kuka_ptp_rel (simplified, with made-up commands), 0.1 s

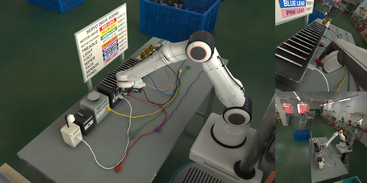R joints -13 30 103 -68 65 124, 671 -11 75, 26 0 -97, -1 -100 0, 3, tips 22 50 176, 23 82 177, 9 64 88, -14 61 80, -31 59 72. Torso joints 516. Base. Camera 20 879 1095, 40 -62 -67, -84 -54 -1

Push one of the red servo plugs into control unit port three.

PTP_REL {A1 0.14, A2 0.40, A3 -0.59, A4 0.03, A5 0.17, A6 -0.21}
GRIP(0.0)
